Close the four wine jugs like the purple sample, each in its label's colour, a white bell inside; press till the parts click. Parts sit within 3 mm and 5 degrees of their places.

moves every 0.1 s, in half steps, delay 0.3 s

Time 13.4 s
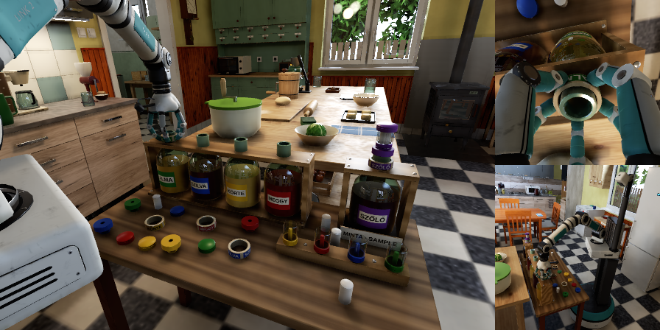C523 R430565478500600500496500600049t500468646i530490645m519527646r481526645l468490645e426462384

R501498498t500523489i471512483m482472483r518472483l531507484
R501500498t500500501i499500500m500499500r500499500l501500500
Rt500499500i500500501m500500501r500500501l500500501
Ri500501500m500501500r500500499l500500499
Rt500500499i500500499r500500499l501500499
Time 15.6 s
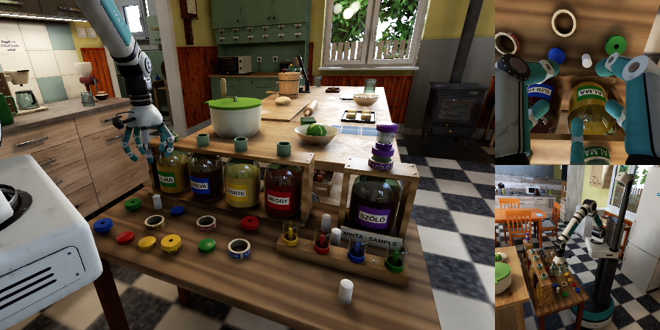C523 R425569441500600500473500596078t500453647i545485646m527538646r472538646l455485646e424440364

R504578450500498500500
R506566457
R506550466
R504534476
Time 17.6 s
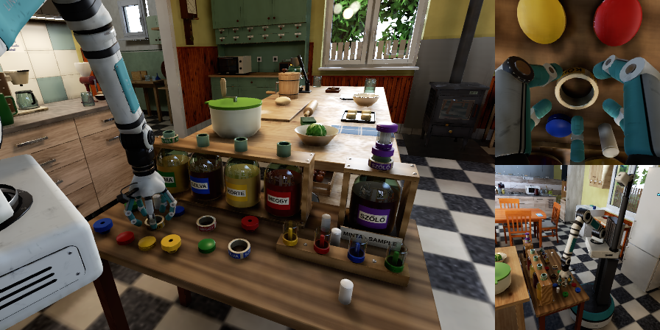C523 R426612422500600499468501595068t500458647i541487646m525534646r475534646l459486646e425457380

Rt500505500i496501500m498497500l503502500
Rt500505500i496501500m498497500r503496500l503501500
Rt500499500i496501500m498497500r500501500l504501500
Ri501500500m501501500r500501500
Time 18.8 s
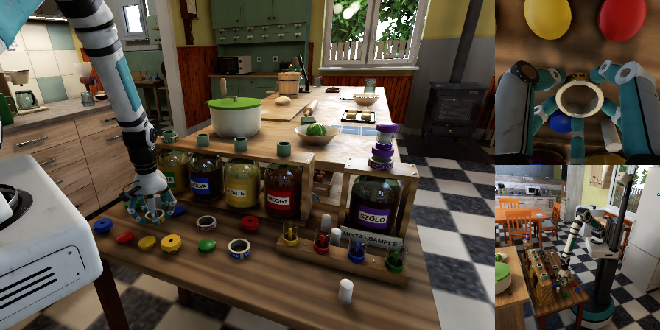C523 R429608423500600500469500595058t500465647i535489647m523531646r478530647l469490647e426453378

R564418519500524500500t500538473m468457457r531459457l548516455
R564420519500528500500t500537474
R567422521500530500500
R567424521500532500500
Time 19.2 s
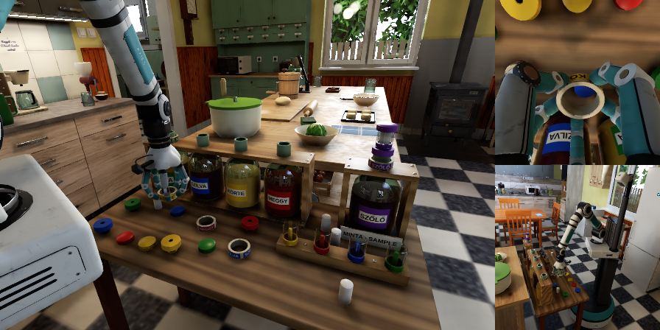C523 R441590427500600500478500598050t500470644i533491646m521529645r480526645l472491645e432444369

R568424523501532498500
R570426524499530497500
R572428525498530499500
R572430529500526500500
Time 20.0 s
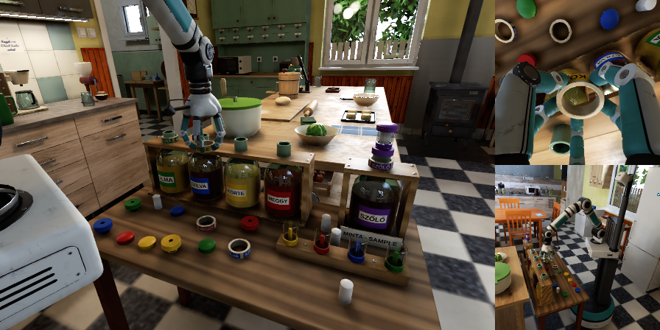C523 R471558438500600500523500597050t500470644i533491646m521529645r480526645l472491645e441438359

R558454532
R546466524500502500500
R530476515
R515486506
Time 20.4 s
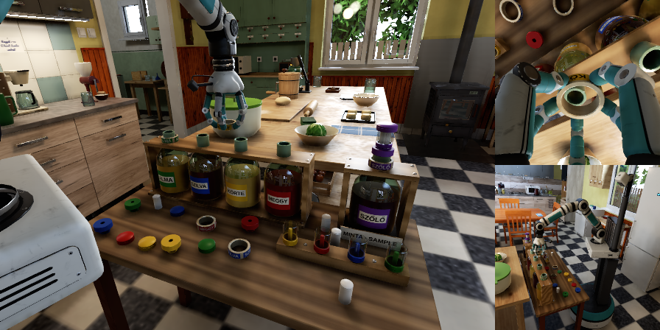C523 R487545446500600500532500595050t500470644i533491646m521529645r480526645l472491645e447442361

R504494500
hold
hold
Rt500537475i448514455r533460457l548516457
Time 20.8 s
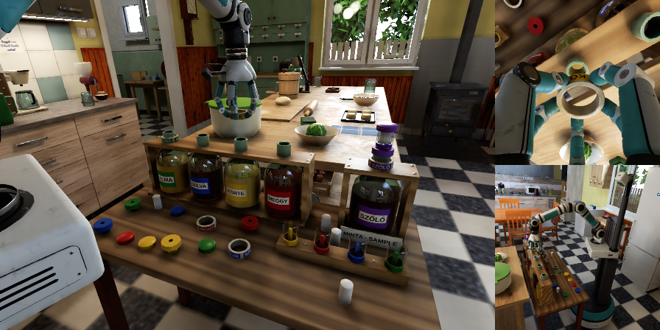C523 R494540451500600500533500594050t500470644i533491646m521529645r481526645l472491645e450446364

hold
hold
R500498496
hold
hold
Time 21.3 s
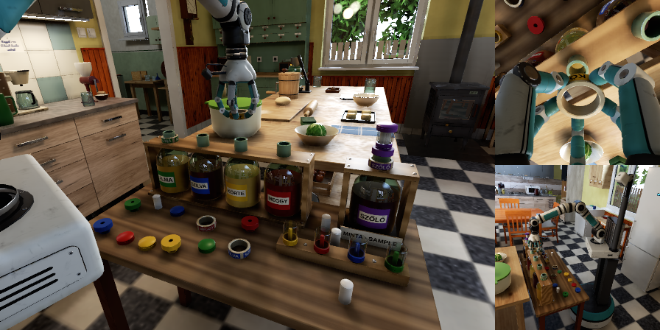C523 R495540451500600500533500594050t500470644i533490646m522529645r481527645l472492645e450446364

hold
R501518494
R502538490i448514454m466457455
R504546491
R502544494
R500544496
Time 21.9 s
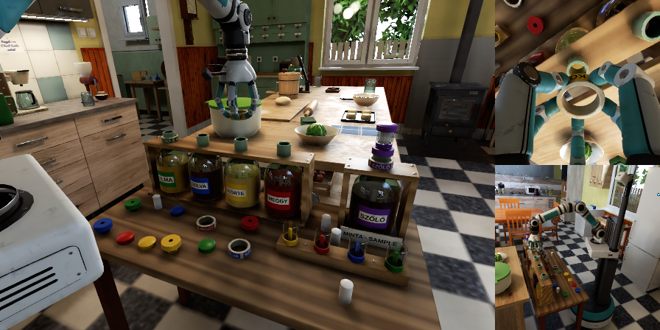C523 R495541450500600500533500594050t500470644i533490646m522528645r481527645l472492645e450446364

R500544496
R499542497
R501538498
R499534497
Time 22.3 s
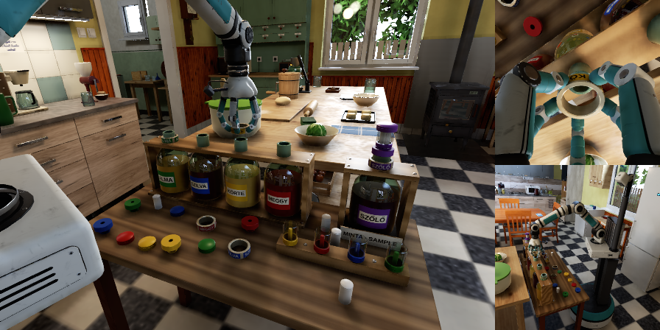C523 R495552449500600500533500594050t500470644i533490646m522529645r481527645l472492645e452448366

R500530496
R499522497
R501514498
R501508498
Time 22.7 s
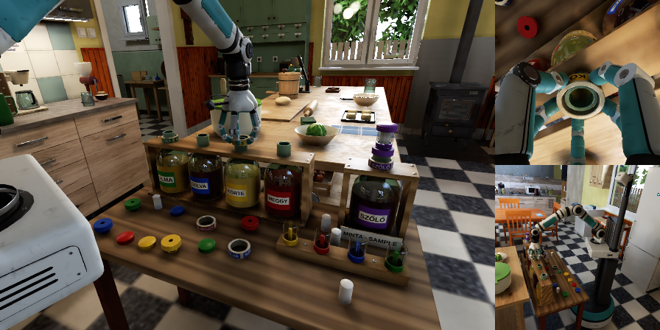C523 R495561449500600500533500594050t500470644i533490646m522529645r481527645l472492645e453452369

hold
hold
Rt500536475m466458455l548515458
Rt500529483i456512469m471464470r527466471l540512472
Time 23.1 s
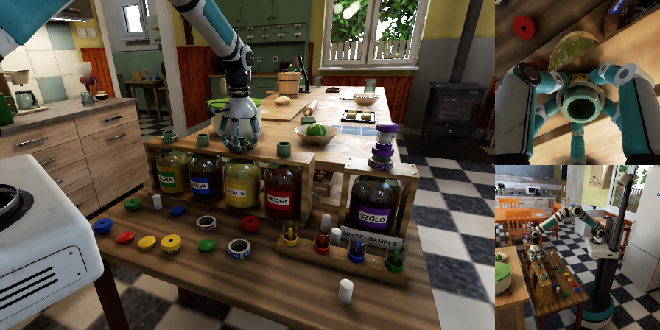C523 R495565449500600500533500594050t500470644i533490646m522529645r481527645l472492645e454453370

Rt500511495i482505493m488486493r511487493l516505493
R499498497t500499500i500500501m500499500r501500500l500501500
Rm501500500r500501500l500501500
R500500496i500500499l500500499
Rt500500499i500500499m500500499
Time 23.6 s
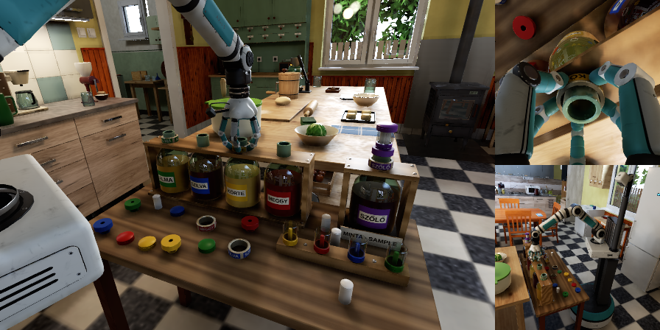C523 R495565449500600500533500594050t500469645i534490646m522529646r481527645l472491646e454453370

R499496497t500498499i501499499m501501499r499501499l498499499
R501480498t500492500i505497500m503505500r496505500l492497500
R500460496t500486502i510496500m506510501r493510501l484495501
R497440486i508496500m505508501l487496501
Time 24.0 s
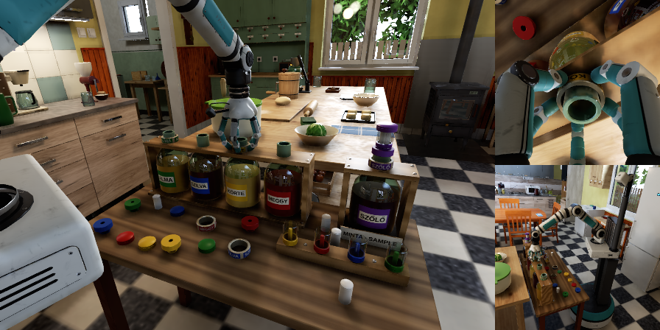C523 R495565449500600500533500594055t500467645i536490646m524531646r480529646l470491645e454453370

R492432473500498500500m502504501r496505501l492497501
R485446443500492500500i501499500m499500500
R476472415500484500500
R475502402500476500500m499499500
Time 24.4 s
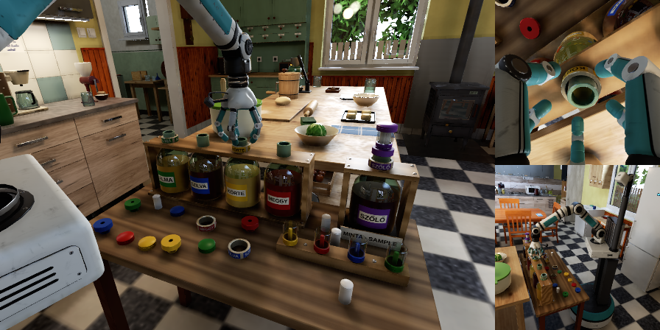C523 R495556448500600500533500594077t500454646i544486646m529539646r473537646l457486646e452449367

R477528403500470500500
R484552412500470500500
R489566419499472502500
R495576426499476502500
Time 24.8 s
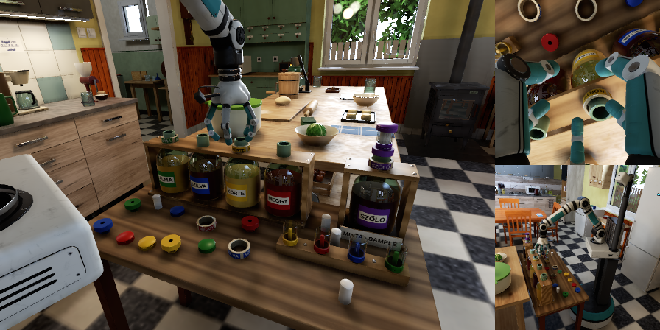C523 R490553430501600500519499598078t500453646i545485646m528538646r473538647l455486647e447438355

R499580432500480500500
R502582435500482500500
R507584438498486499500
R511586439498492499500
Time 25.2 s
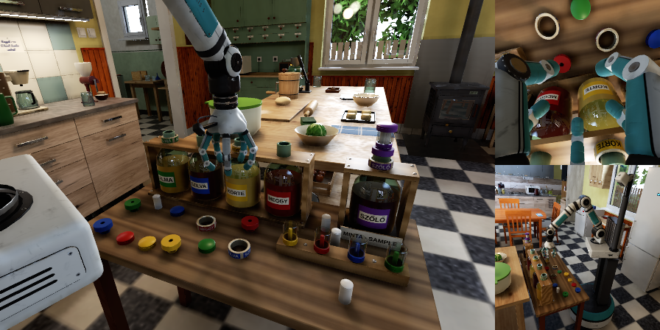C523 R488568413500600501499499600078t500453646i545485646m528538647r472538647l455486647e448435350

R512586442500494500500
R512578446
R514566454
R511550464
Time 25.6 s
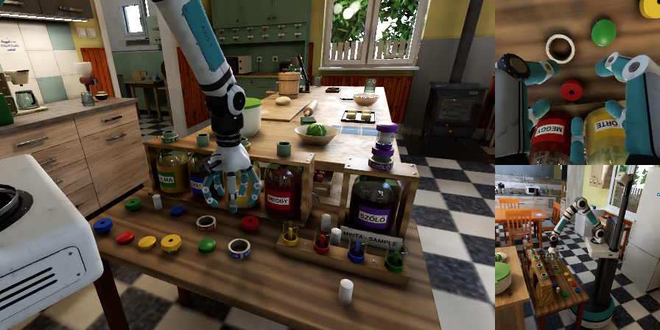C523 R489587400500600500490500599078t500453646i545485646m528538647r472538647l455486647e454439353

R509534475
R504516486
hold
hold
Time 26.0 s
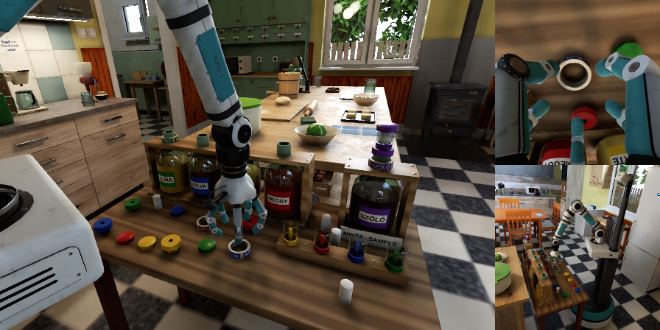C523 R492601391499600500489500599078t500453646i545485646m528538647r472538647l455486647e462446357

hold
R501498498
hold
R501498498
hold
R501498498
hold
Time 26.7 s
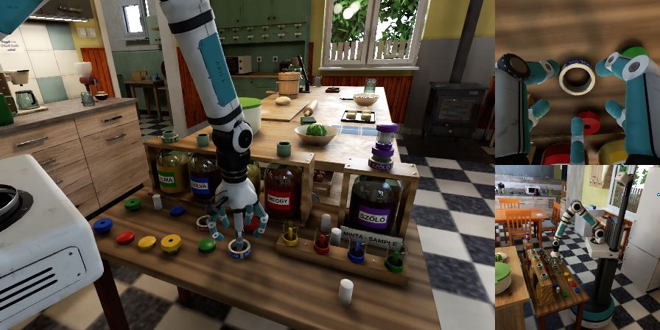C523 R492602391500600500489500599078t500453646i545485646m528538647r472538647l455486647e464447357

hold
R501522498t500503500i498501500m498497500r502497500l503501500
R501544498t500505500i496502500m497496500r503496500l505501500
R501552498m497496500r503496500
R501546498t500505500i496501500m497496500r503496500l505502500
R501532498t500504500i496501500m497496500r503496500l505502500
R501518498t500504500i496501500m497496500r503496500
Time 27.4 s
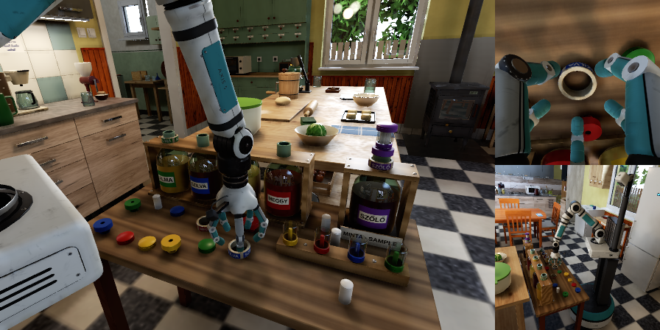C523 R492607391500600500489500599073t500455646i543486646m526536647r474536647l457486647e466451359

R499506497t500504500i496501500m497496500r503496500l505501500
Rt500504500i496501500m497496500r503496500l505501500
Rt500504500i496501500m497496500r503496500l505502500
Rt500504500m497496500r503496500l505502500
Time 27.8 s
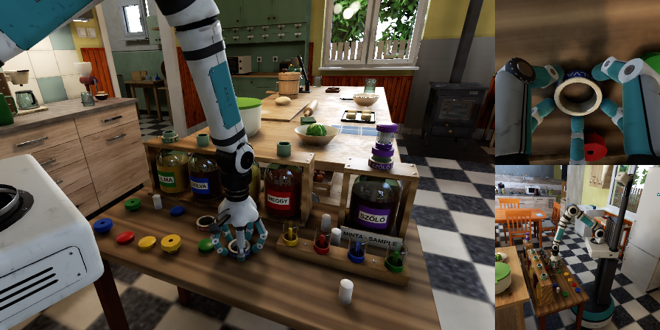C523 R493615391500600500489500599062t500461646i539488646m523532646r477531647l463488647e469457363

Rt500499500i496501501m501500500r503496500l500501500
Rt500508497i491503497m493490496r507491496l511504496
R499496497t500525488i468511483m479471481r520472481l533511481
R497482501t500539476i453516463m470459461r529460461l548516461
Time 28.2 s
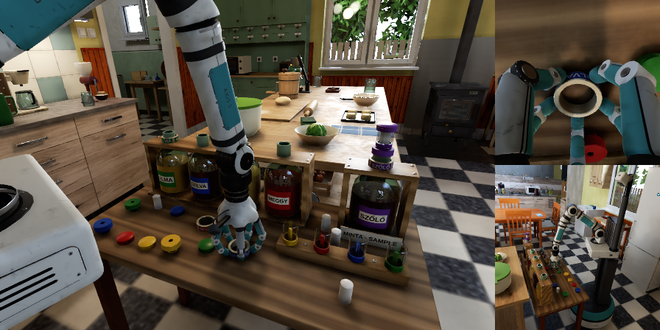C523 R493615391500600500489500599054t500464647i535488647m521529647r480527647l467489647e469457363

R496464509t500542471i449517455m468456453r531457453l551516453
R488444523i450517457l551515455
R480430537t500540472m469457455r530457454l551514455
R474422550500496500500l551513456
R470418559500492500500
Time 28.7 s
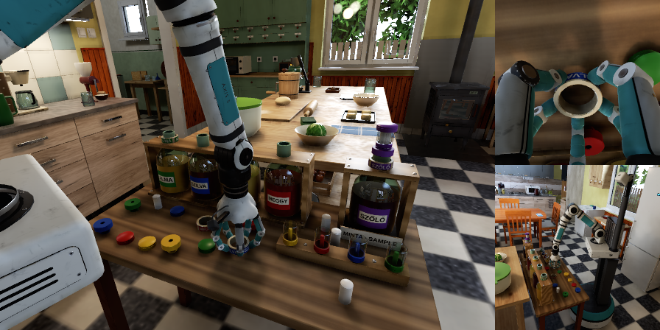C523 R492611392500600500489500599049t500467645i532489645m519527646r482525646l470491645e467454362

R468418563500490500500
R468420564500488500500
R467422566502486501500
R464424567502484501500
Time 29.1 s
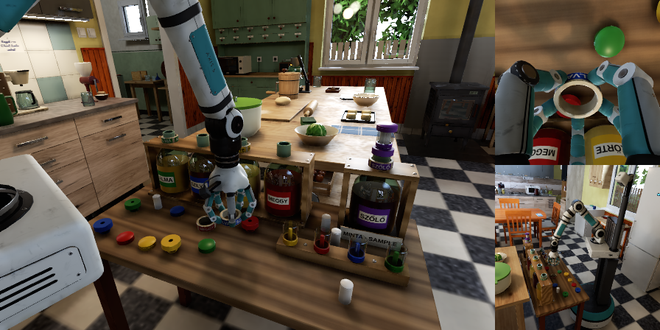C523 R487595403500600500486500599049t500467645i532489645m519527646r482525646l470491645e457445359

R466424568500484500500
R465426570500484500500
R466428573501484503500
R468430573501484503500
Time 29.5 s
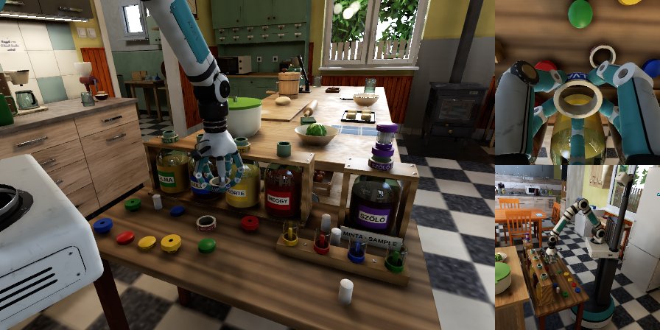C523 R479578417501600500476500597049t500467645i532489645m519527646r482525646l470491645e447439357

R469432576500486500500
R468434578500488500500t500540473i451518457m470456455l551512456
R472434579500490500500
R476438579502494501500
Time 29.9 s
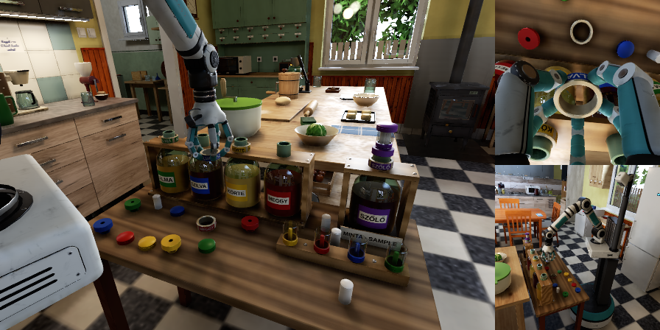C523 R472562434500600500464500593049t500467645i532489645m519527646r482525646l470491645e442438358

R479444574502496501500
R482452566
R487462549
R492474534
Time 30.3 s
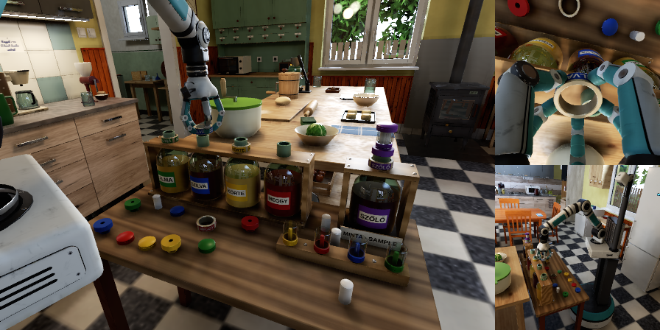C523 R466548452500600500457500590049t500467645i532489645m519527646r482525646l470491645e439441364

R495486515
hold
hold
hold
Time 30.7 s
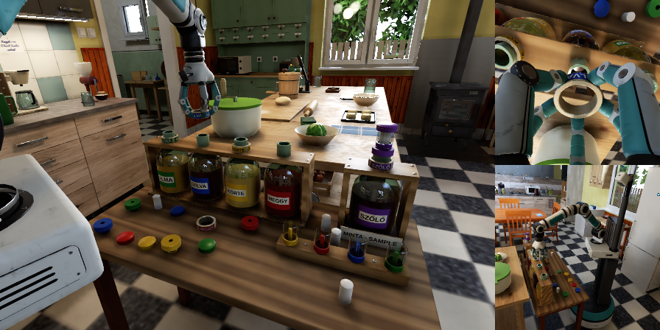C523 R463540464500600500456500590049t500467645i532489645m519527646r482525646l470491645e438446369

R502518496
R502538496
R502546496
R502544496
R500544496
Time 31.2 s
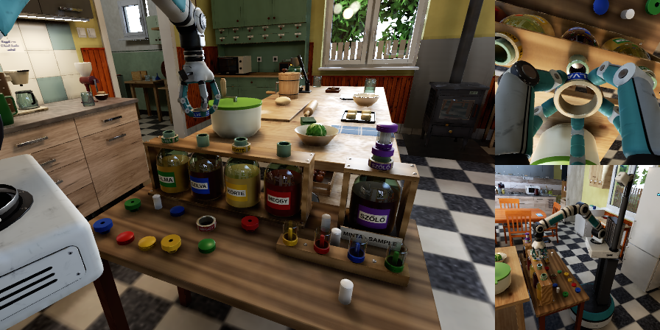C523 R463541465500600500456500590049t500467645i532489645m519527646r482525646l470491645e438447370

R500544496
R501540498
R501536498
R501532498
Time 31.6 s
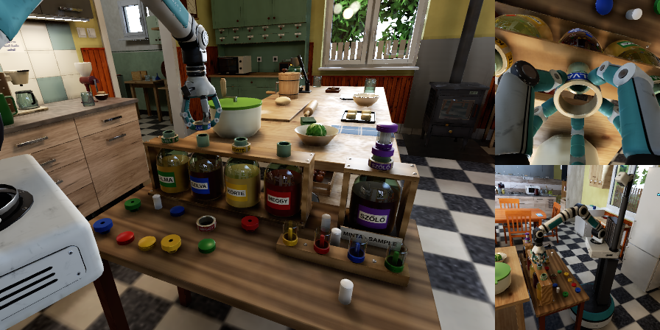C523 R463552464500600500456500590049t500467645i532489645m519527646r482525646l470491645e439450373

R500530496l551511456
R499524497
R499516497
hold
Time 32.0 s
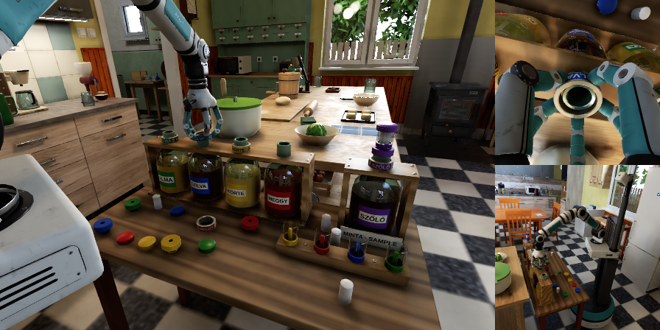C523 R463561464500600500456500590049t500467645i532489645m519527646r482525646l470491645e439453375

hold
hold
hold
hold
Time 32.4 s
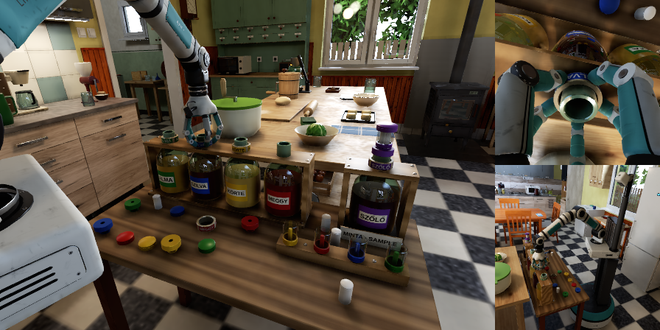C523 R463565464500600500456500590049t500467645i532489645m518527646r482525646l470491645e440455377

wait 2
R500498496t500522489i470512483m482472483r518473482l531507483
R500500496t500501500i499500500m500499500r500499500l501500500
Rt500499500i500500501m500500501r500500501l500500501
Ri501500500m500501500r501500500l501500500
Rt500500499r501500499l501500499
R499496497i500500499m500500499r500500499l501500499
R499482497t500496499i503499499m503503499r498503499l496499499
